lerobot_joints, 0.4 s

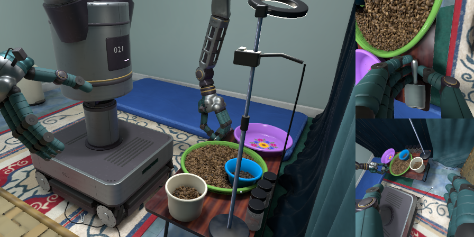R joints 70 39 -2 121 59 44 -51, 378 -464 417, 52 53 -67, 32 -85 -42, 202, tips 0 -119 232, 37 116 235, 0 116 235, -37 116 235. L joints 15 89 -27 98 -34 -37 18, 550 310 37, 36 -14 -92, -93 0 -36, 15, tips 0 22 230, 37 -19 234, 0 -21 234, -37 -17 234. Torso joints 29. Camera 973 -884 724, -45 79 -43, 86 50 2
{"right_j1.pos": 69.9, "right_j2.pos": 39.0, "right_j3.pos": -2.0, "right_j4.pos": 121.0, "right_j5.pos": 59.1, "right_j6.pos": 43.8, "right_j7.pos": -50.7, "right_grip.pos": 100, "right_thumb_x.pos": 0.0, "right_thumb_y.pos": -119.1, "right_thumb_z.pos": 232.1, "right_index_x.pos": 36.8, "right_index_y.pos": 116.4, "right_index_z.pos": 234.7, "right_middle_x.pos": 0.0, "right_middle_y.pos": 116.4, "right_middle_z.pos": 234.7, "right_ring_x.pos": -36.8, "right_ring_y.pos": 116.4, "right_ring_z.pos": 234.7, "left_j1.pos": 14.7, "left_j2.pos": 89.5, "left_j3.pos": -26.8, "left_j4.pos": 97.9, "left_j5.pos": -34.0, "left_j6.pos": -37.1, "left_j7.pos": 18.0, "left_grip.pos": 7, "left_thumb_x.pos": 0.0, "left_thumb_y.pos": 22.3, "left_thumb_z.pos": 230.2, "left_index_x.pos": 36.8, "left_index_y.pos": -18.8, "left_index_z.pos": 234.4, "left_middle_x.pos": 0.0, "left_middle_y.pos": -21.0, "left_middle_z.pos": 234.4, "left_ring_x.pos": -36.8, "left_ring_y.pos": -17.1, "left_ring_z.pos": 234.3, "t1.pos": 29.1}

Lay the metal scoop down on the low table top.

{"right_j1.pos": 69.9, "right_j2.pos": 39.0, "right_j3.pos": -2.0, "right_j4.pos": 121.0, "right_j5.pos": 59.1, "right_j6.pos": 43.8, "right_j7.pos": -50.7, "right_grip.pos": 100, "right_thumb_x.pos": 0.0, "right_thumb_y.pos": -119.0, "right_thumb_z.pos": 232.1, "right_index_x.pos": 36.8, "right_index_y.pos": 116.3, "right_index_z.pos": 234.7, "right_middle_x.pos": 0.0, "right_middle_y.pos": 116.3, "right_middle_z.pos": 234.7, "right_ring_x.pos": -36.8, "right_ring_y.pos": 116.3, "right_ring_z.pos": 234.7, "left_j1.pos": 14.6, "left_j2.pos": 89.5, "left_j3.pos": -26.8, "left_j4.pos": 97.9, "left_j5.pos": -33.9, "left_j6.pos": -37.2, "left_j7.pos": 18.0, "left_grip.pos": 8, "left_thumb_x.pos": 0.0, "left_thumb_y.pos": 23.3, "left_thumb_z.pos": 230.3, "left_index_x.pos": 36.9, "left_index_y.pos": -19.8, "left_index_z.pos": 234.5, "left_middle_x.pos": 0.0, "left_middle_y.pos": -22.1, "left_middle_z.pos": 234.5, "left_ring_x.pos": -36.9, "left_ring_y.pos": -18.1, "left_ring_z.pos": 234.3, "t1.pos": 29.1}
